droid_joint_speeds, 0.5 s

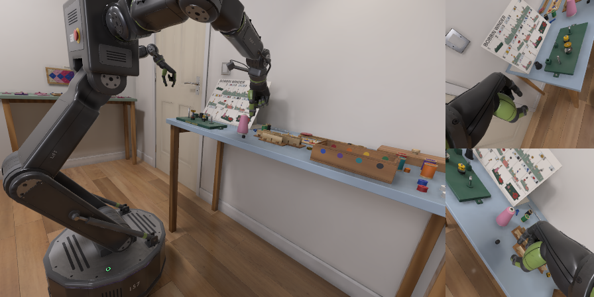R joints 22 94 -38 102 103 -37 -21, 423 -453 917, 1 0 -100, 92 39 1, 16, tips 16 25 124, 16 69 125, 7 43 74, -10 41 66, -21 39 60. L joints 56 63 -44 108 81 -71 -2, 484 261 995, 1 0 -100, -77 64 0, 13, tips 15 -27 124, 15 -67 125, 6 -44 74, -10 -41 66, -21 -40 60. Torso joints 422. Base. Camera -280 -934 1005, 72 64 -28, 68 -72 9

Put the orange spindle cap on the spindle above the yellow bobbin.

[0.17, 0.05, -0.24, -0.88, 0.91, -0.37, -1.13, 0.83, 0.000, 0.000, 0.000, 0.000, 0.000, 0.000, 0.000, 0.000, 0.000, 0.000, 0.000, 0.000, 0.000, 0.000, 0.000, 0.00, 0.00, 0.00, 0.00, 0.00, 0.00, 0.00, 0.87, 0.000, 0.000, 0.000, 0.000, 0.000, 0.000, 0.000, 0.000, 0.000, 0.000, 0.000, 0.000, 0.000, 0.000, 0.000, 0.000, 0.000, 0.000, 0.000]
